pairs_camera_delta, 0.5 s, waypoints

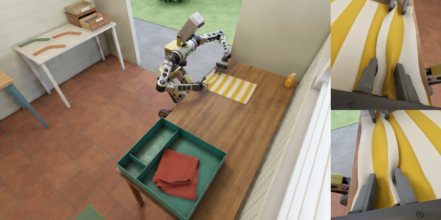R 369 -236 1752, 56 -23 79, 79 44 -43, 29. L 510 -367 1859, -51 85 -11, -80 -43 42, 29. Base. Camera 1180, -5 -67 -74

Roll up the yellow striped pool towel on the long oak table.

R: position x=-5 y=-2 z=+3 rotation rx=+0.0 ry=-0.3 rz=-0.4 grip=-9 | L: position x=-4 y=-2 z=+3 rotation rx=+0.3 ry=+0.1 rz=-0.1 grip=-7 | base forward=+0 left=+0 turn_left=+0.0
